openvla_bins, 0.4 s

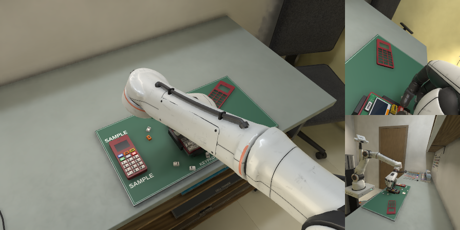R 60 48 806, 2 61 79, 90 -36 26, 0, tips 24 51 155, 26 82 157, 9 62 96, -14 59 85, -30 57 77. Base. Camera 688, 5 -63 -77

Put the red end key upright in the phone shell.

128 131 132 128 129 129 0 128 128 128 128 128 128 128 128 128 128 128 128 128 128 128 128 128 128
